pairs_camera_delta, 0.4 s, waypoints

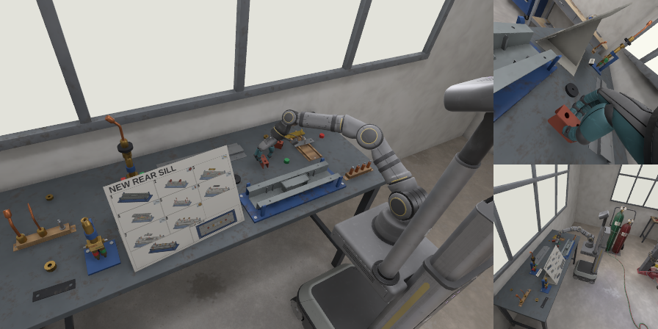R 75 -23 1351, -7 73 68, -93 20 -30, 19, tips 13 24 104, 20 55 105, 5 55 105. Base. Camera 960, 7 -74 -67

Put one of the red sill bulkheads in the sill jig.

position x=+19 y=+11 z=-92 rotation rx=-0.4 ry=-3.0 rz=-2.4 grip=-15 thumb thumb_x=+2 thumb_y=+16 thumb_z=-5 index index_x=-1 index_y=-7 index_z=-2 middle middle_x=+1 middle_y=-6 middle_z=-2 | base forward=+0 left=+0 turn_left=+0.0
